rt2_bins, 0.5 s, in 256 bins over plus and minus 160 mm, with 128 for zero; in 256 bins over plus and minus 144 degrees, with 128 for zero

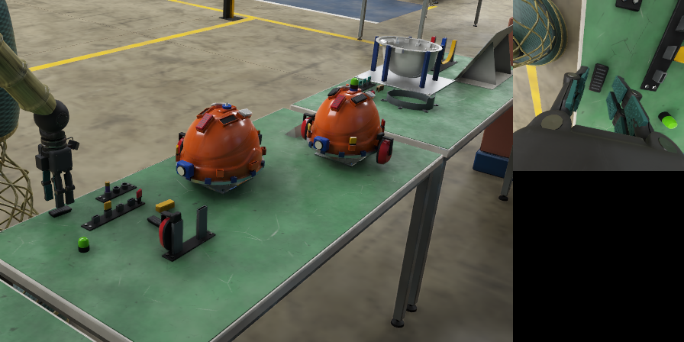R 438 -392 56, 0 0 -100, 74 -67 0, 43. Base. Camera 950 -1878 875, 1 90 -43, 100 1 5

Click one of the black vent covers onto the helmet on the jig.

0 128 128 112 128 128 128 157 128 128 128
